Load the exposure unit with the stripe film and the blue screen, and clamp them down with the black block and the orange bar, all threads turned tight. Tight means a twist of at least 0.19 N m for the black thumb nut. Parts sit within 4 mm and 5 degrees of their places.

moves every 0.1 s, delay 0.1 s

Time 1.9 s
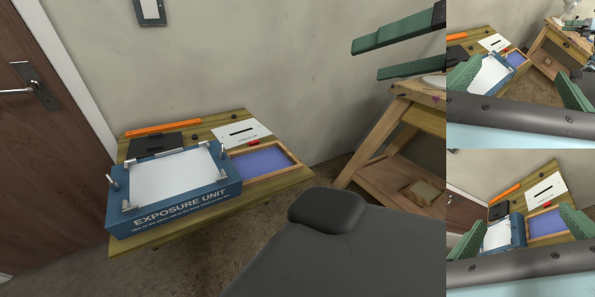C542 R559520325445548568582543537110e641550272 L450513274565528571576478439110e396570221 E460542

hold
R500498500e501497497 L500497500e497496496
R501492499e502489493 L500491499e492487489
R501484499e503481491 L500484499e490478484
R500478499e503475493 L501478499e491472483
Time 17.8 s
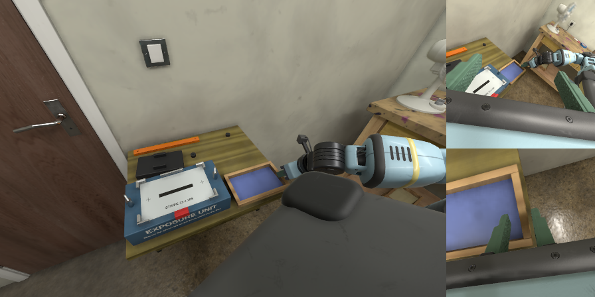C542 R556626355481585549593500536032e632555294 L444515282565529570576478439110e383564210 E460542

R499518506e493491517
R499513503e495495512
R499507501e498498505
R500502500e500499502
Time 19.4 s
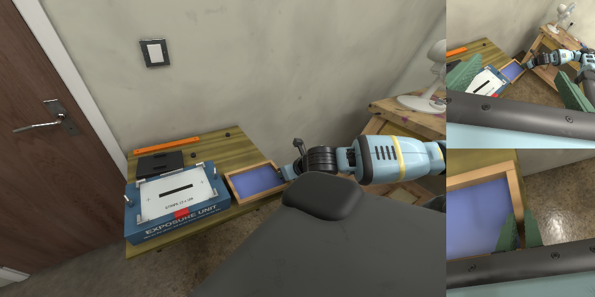C542 R556627357481585549593500536012e631552297 L444515282565529570576478439110e383564210 E460542

R500457500e507497484
R499450501e506500485
R497446501e504501490
R495447501e502501497
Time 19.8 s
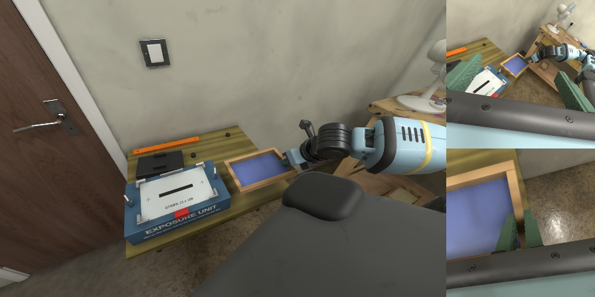C542 R555603357481585549593500536012e633551292 L444515282565529570576478439110e383564210 E460542

R485449502e496500512
R474456502e486498530
R461469502
R452481501501500500500
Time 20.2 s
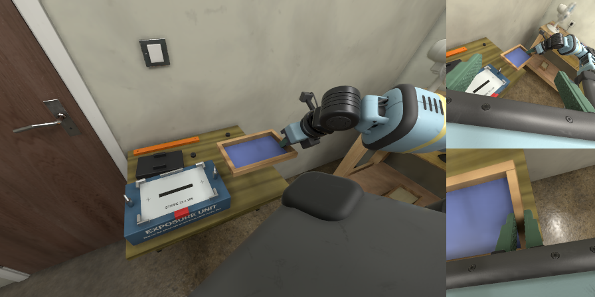C542 R545587357481585549593500536012e628550303 L444515282565529570576478439110e383563210 E460542

R447494498
R446501495
R447505492500499501500
R448507489
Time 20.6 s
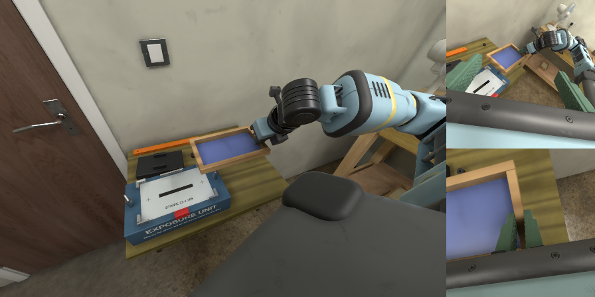C542 R519587354481585550593499537012e610546325 L444515282565529570576478439110e383563210 E460542

R449509484e450495536
R451510480500499501500e447496531
R453512477e445497526
R455514475500499500500
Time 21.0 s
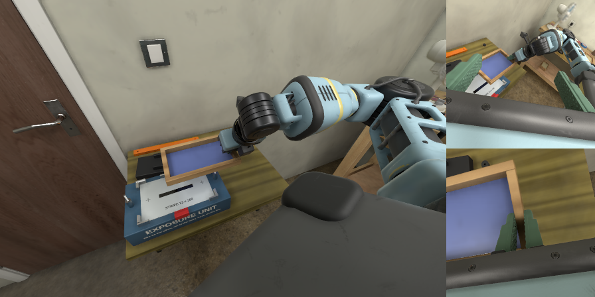C542 R498592345480584550593500537012e587545339 L444515282565529570576478439110e383564210 E460542

R459514476
R468520479
R480524486
R491528493500499501500
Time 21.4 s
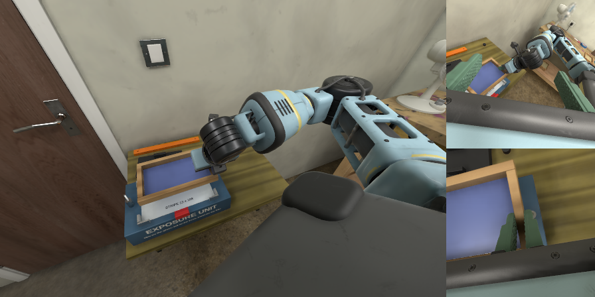C542 R486601338480584550593499538012e567548344 L444515282565529570576478439110e383563210 E460542

R498524498
R500515500
R500507499
hold
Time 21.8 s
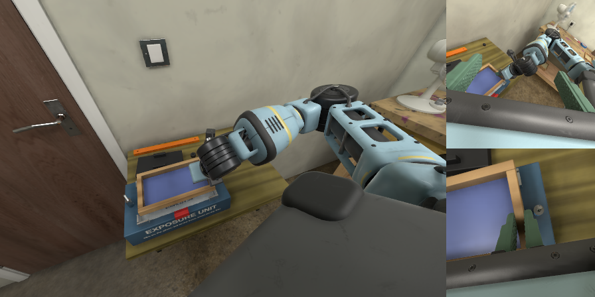C542 R486607337480584550593500538012e566552344 L444515282565529570576478439110e383563210 E460542

hold
R500499500
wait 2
R499503498499500501500
R499506497
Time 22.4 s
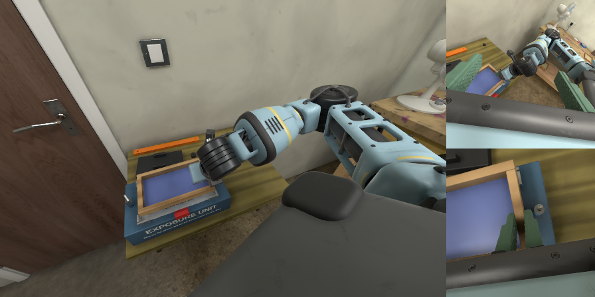C542 R486608337479585549592501538012e566552344 L444515282565529570576478439110e383564210 E460542

R499510497
R499512498
R500511499
R500509500
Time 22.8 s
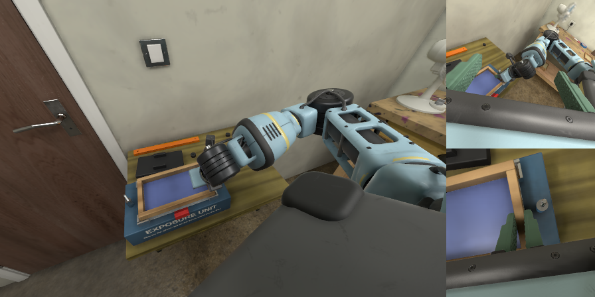C542 R485613336479585549593501538012e565555344 L444515282565529570576478439110e383564210 E460542

hold
R500501500
hold
hold
R500500500500499500510
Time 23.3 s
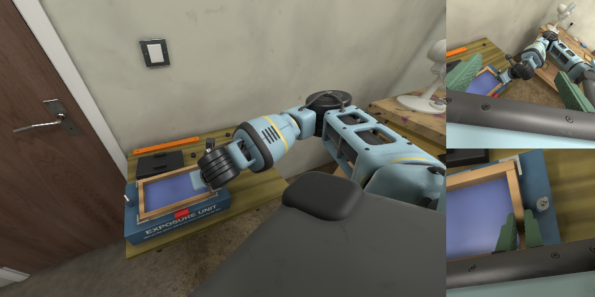C542 R485614336479585549592501538013e565555344 L444515282565529570576478439110e383564210 E460542

R500500500500499500507
hold
hold
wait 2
R500496500e500494501
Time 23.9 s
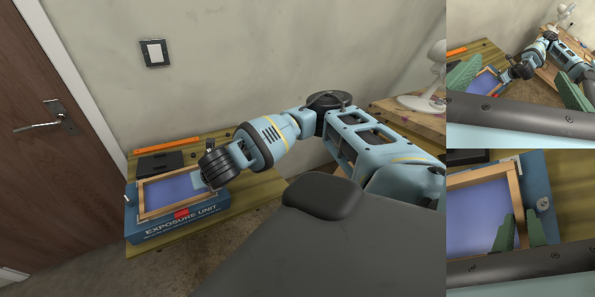C542 R485614336479585549592501539019e565555344 L444515282565529570576478439110e383564210 E460542

R500489500
R500478500
R500471500
R499467500
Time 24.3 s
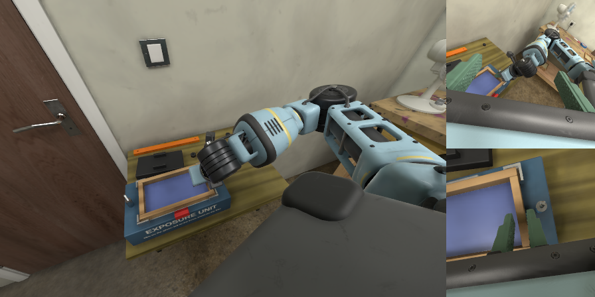C542 R485605336479585549592501539019e566550344 L444515282565529570576478439110e383563210 E460542

R499468500
R500476500500501500500
R500486500
R500493501
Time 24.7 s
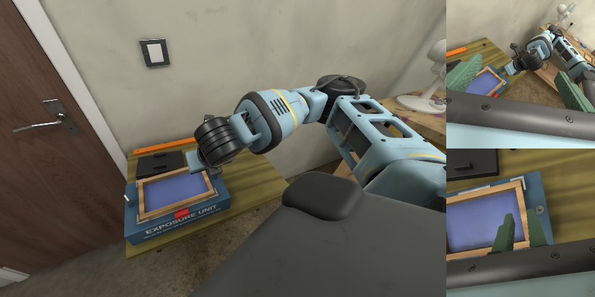C542 R485594336479585549592501538019e566546344 L444515282565529570576478439110e383563210 E460542

hold
hold
hold
B503499497
B513497487
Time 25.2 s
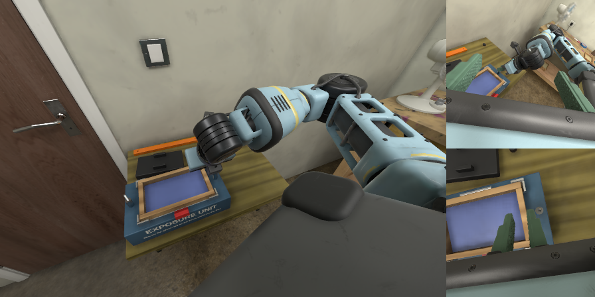C542 R485594336479585549592501538019e566546345 L444515282565529570576478439110e383563210 E460542

B528493473
B541489460
B551486451
B556484445
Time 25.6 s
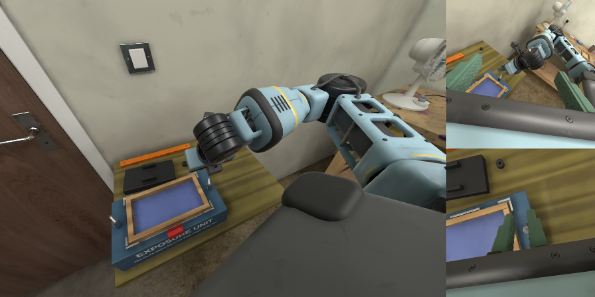C542 R486594336479585549592501538019e565546343 L444515282565529570576478439110e384563204 E460542

B556483445
B553484448
B546487454
B535491465
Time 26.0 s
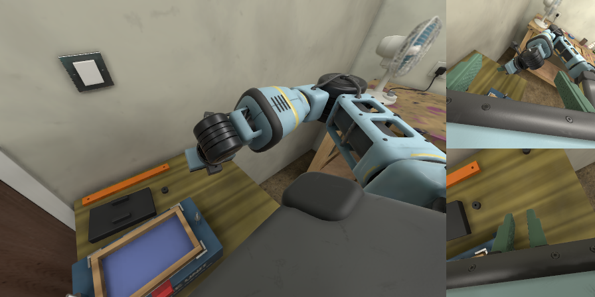C542 R486594336479585549592501538019e566545344 L444515282565529570576478439110e383563209 E460542

B522494478
hold
hold
R501498497
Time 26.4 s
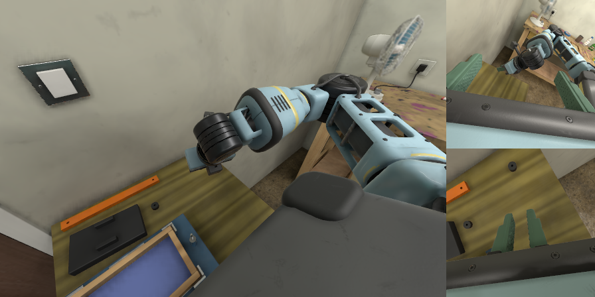C542 R485594336479585549592501538019e566545344 L444515282565529570576478439110e383563210 E460542

hold
hold
hold
hold
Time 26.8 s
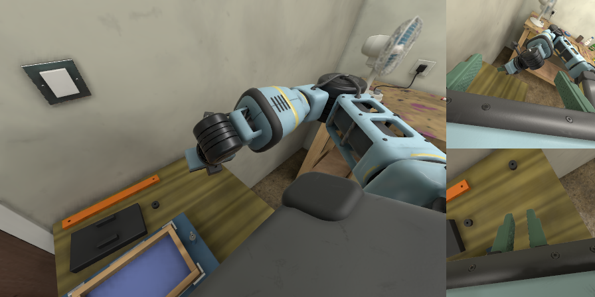C542 R485594336479585549592501538019e566545344 L444515282565529570576478439110e383563210 E460542

hold
hold
hold
E503501
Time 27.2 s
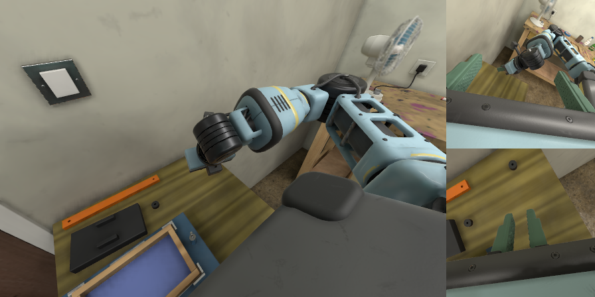C542 R485594336479585549592501538019e566545344 L444515282565529570576478439110e383563210 E460542

E521506
E551516
E584527
E609534
